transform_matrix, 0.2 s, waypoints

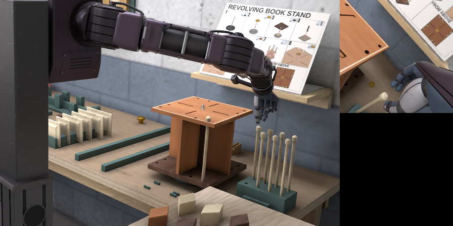R 624 -234 258, 0 0 -100, 95 31 0, 26, tips 13 20 105, 20 58 105, 6 59 105, -8 34 55, -18 33 50. Base. Camera -660 -1161 696, 67 70 -27, 73 -68 6
matrix: -0.308 0.951 -0.002 0.624 0.951 0.308 -0.001 -0.234 -0.001 -0.002 -1.000 0.258; gripper: 0.026; thumb: 0.013 0.020 0.105; index: 0.020 0.058 0.105; middle: 0.006 0.059 0.105; ring: -0.008 0.034 0.055; little: -0.018 0.033 0.050
base: 0.000 0.000 0.000

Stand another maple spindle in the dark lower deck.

matrix: -0.307 0.952 0.000 0.626 0.952 0.307 -0.004 -0.231 -0.004 -0.001 -1.000 0.237; thumb: 0.013 0.019 0.105; ring: -0.008 0.034 0.056
base: 0.000 -0.001 0.000
